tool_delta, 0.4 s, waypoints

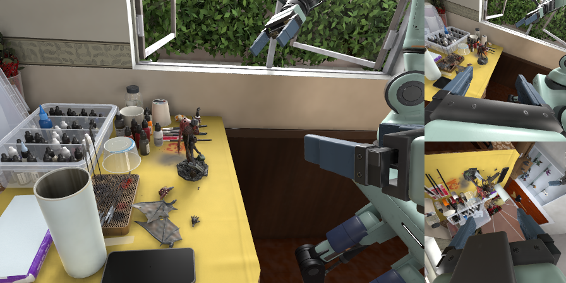R 159 137 739, -54 53 -66, 49 -44 -75, 94. L 168 142 247, -27 39 88, 95 -3 31, 94. Camera 459, 3 52 85, 100 -7 0

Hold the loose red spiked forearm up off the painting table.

R500501506500502498497 L503489516505499496494
